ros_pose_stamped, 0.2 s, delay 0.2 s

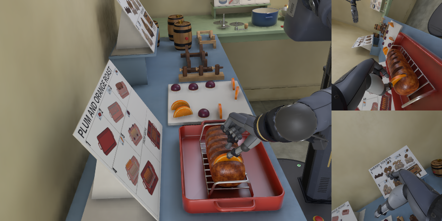R 480 -179 430, 42 84 -35, 90 -43 5, 96, tips 15 -12 123, 21 106 124, 4 106 125, -13 107 122, -28 104 102. L 368 625 119, 55 -5 -83, -14 98 -15, 6, tips 15 -32 125, 16 -62 125, 6 -44 71, -10 -41 62, -22 -40 58. Base. Camera 412 1250 591, 15 -86 -50, -99 -14 -6
right_pose: {position: {x: 0.4803, y: -0.1785, z: 0.4295}, orientation: {x: -0.687, y: -0.450, z: -0.493, w: 0.286}}
right_gripper: {position: 0.0960}
right_thumb: {thumb_x: 0.0149, thumb_y: -0.0120, thumb_z: 0.1231}
right_index: {index_x: 0.0211, index_y: 0.1056, index_z: 0.1242}
right_middle: {middle_x: 0.0039, middle_y: 0.1063, middle_z: 0.1253}
right_ring: {ring_x: -0.0125, ring_y: 0.1067, ring_z: 0.1216}
right_little: {little_x: -0.0281, little_y: 0.1044, little_z: 0.1022}
left_pose: {position: {x: 0.3683, y: 0.6247, z: 0.1194}, orientation: {x: -0.087, y: 0.953, z: -0.052, w: 0.284}}
left_gripper: {position: 0.0062}
left_thumb: {thumb_x: 0.0148, thumb_y: -0.0316, thumb_z: 0.1246}
left_index: {index_x: 0.0159, index_y: -0.0618, index_z: 0.1250}
left_middle: {middle_x: 0.0062, middle_y: -0.0438, middle_z: 0.0712}
left_ring: {ring_x: -0.0100, ring_y: -0.0415, ring_z: 0.0624}
left_little: {little_x: -0.0220, little_y: -0.0399, little_z: 0.0576}
base: {forward: 0.0000, left: 0.0000, turn_left: 0.000}

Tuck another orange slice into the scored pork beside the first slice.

right_pose: {position: {x: 0.4802, y: -0.1790, z: 0.4295}, orientation: {x: -0.687, y: -0.450, z: -0.493, w: 0.286}}
left_pose: {position: {x: 0.3931, y: 0.5636, z: 0.1475}, orientation: {x: -0.090, y: 0.953, z: -0.045, w: 0.285}}
left_gripper: {position: 0.0057}
left_thumb: {thumb_x: 0.0149, thumb_y: -0.0311, thumb_z: 0.1248}
left_index: {index_x: 0.0158, index_y: -0.0616, index_z: 0.1250}
left_middle: {middle_x: 0.0062, middle_y: -0.0432, middle_z: 0.0731}
left_ring: {ring_x: -0.0100, ring_y: -0.0413, ring_z: 0.0656}
left_little: {little_x: -0.0218, little_y: -0.0399, little_z: 0.0583}
base: {forward: -0.0001, left: 0.0000, turn_left: 0.000}
